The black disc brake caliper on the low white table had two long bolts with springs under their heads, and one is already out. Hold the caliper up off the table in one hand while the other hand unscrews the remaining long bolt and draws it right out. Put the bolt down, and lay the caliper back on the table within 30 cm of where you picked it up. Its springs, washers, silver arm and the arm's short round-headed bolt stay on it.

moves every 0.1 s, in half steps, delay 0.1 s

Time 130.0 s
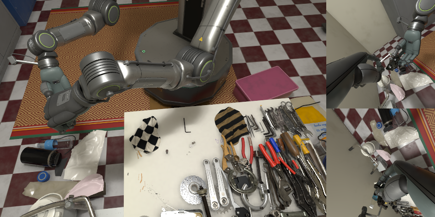C559 R410645333538500408489599495001t517545647i525565649m505563649r485562644l467562630e435634457 L436630318491600499599509510000t539407612i534369644m506452576r488455570l474455565e525620361

Li500501500
hold
L506500501i500501500
L527502506
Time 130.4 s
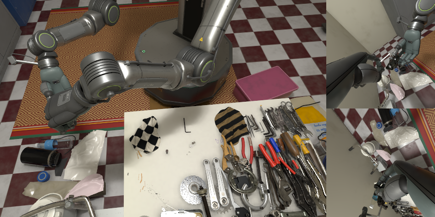C559 R410645333538500408489599495001t517545647i525565649m505563649r485562644l467562630e435634457 L436630318491600499599509510000t539407612i534369644m506452576r488455570l474455565e526620361

L551504513
L567506527
L569506540
L561506555i501501500
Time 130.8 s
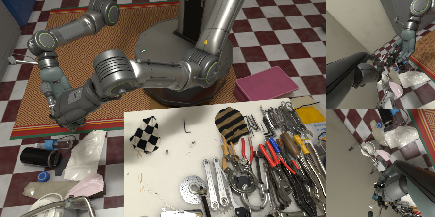C559 R410645333538499408489599495001t517545647i525565649m505563649r485562644l467562630e435634457 L443631321491600499599509510000t539407612i534369644m506452576r488455570l474455565e530623362

L548504565
L530504575
L513504580
L493502580
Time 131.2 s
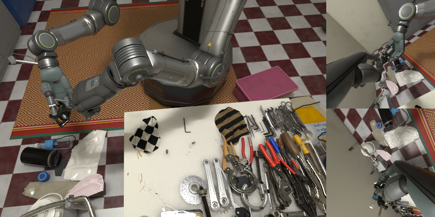C559 R410645333538499408489599495001t517545647i525565649m505563649r485562644l467562630e435634457 L450631331490600498599510510000t539407612i535370644m506452576r488455570l474455565e536630368

L474500575
L457498563
L443496549
Rm501490495r500495498 L435496532i500499500
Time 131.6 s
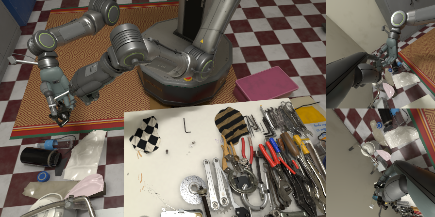C559 R410645333538499408489599495001t518545647i525565649m505563649r485562644l467562630e435634457 L445631343491600499599509510000t539407612i535371644m506452576r488455570l474455565e527634380

L433494515
L436494499
L440494484i499499500
L445494474i499498500
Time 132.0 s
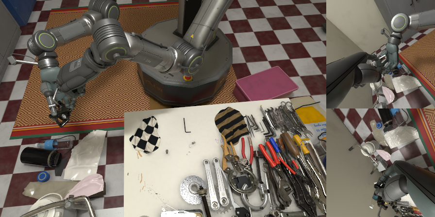C559 R410645333538499408489599495001t518545647i525565649m505563649r485561644l467562630e435634457 L436631344492600499599508510000t539407612i535370645m506452576r488455570l474455565e520632382

L450496467
L457496460
L462498455i500499499
L469498447
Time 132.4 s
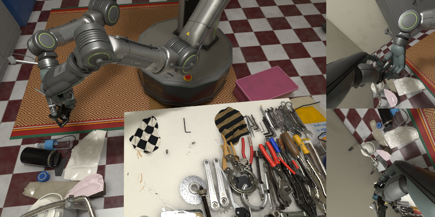C559 R410645333538500408489599495001t518545647i525565649m505563649r485561644l467562630e435634456 L428630339492600499599508510000t539407612i534369645m506452576r488455570l474455565e515627378

L478500439i500498499
L491500430i500499499
L508500426
L527502431
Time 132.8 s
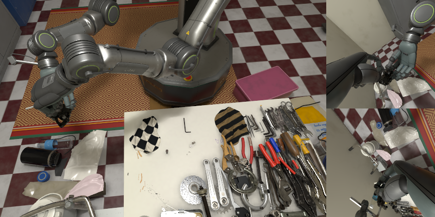C559 R410645333538500408489599495002t518545647i525565649m505563649r485561644l467562630e435634456 L424630328492600499599508510000t539407612i534368644m506452576r488455570l474455565e515620369

L545502437i500500501
L561504450i500501501
L573504465
L580504487
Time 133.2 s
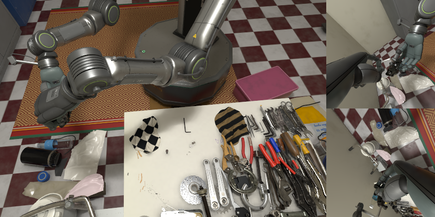C559 R410645333538500408489599495002t518544647i525565649m505563649r485561644l467562630e435634457 L432630319491600499599509510000t539407612i534368644m506452576r488455570l474455565e522619362

L584504503i500501500
L580506523
L574506538i500501501
L561506555i500501501
